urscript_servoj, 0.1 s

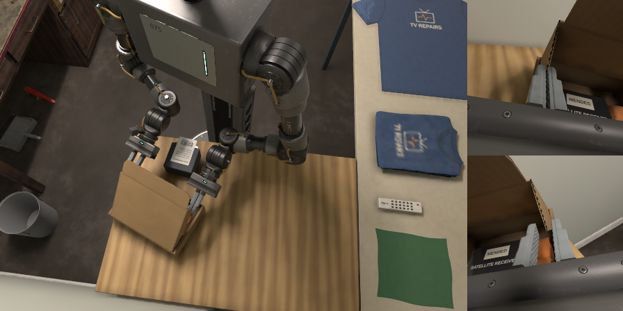R joints -8 15 -66 106 67 -16 1, 398 -122 166, 95 -1 -30, -1 -100 -1, 20. L joints 0 21 -76 101 75 -17 12, 414 151 157, 97 2 -24, 2 -100 3, 2. Torso joints 931. Base. Camera 583 404 1295, -34 -18 -92, -48 88 1
servoj([-0.1368, 0.2691, -1.1511, 1.8518, 1.1743, -0.2802, 0.0254]) # right
rq_move(209) # right
servoj([0.0007, 0.3632, -1.3238, 1.7652, 1.3013, -0.2893, 0.2128]) # left
rq_move(251) # left
set_torso([0.931])
set_base([0.000, 0.000, 0.0000])

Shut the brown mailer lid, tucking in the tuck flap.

servoj([-0.1295, 0.4374, -1.1615, 2.0660, 1.0813, -0.4913, -0.0543]) # right
servoj([0.0003, 0.3583, -1.3239, 1.7559, 1.3059, -0.2773, 0.2170]) # left
rq_move(255) # left
set_base([0.000, 0.000, -0.0003])
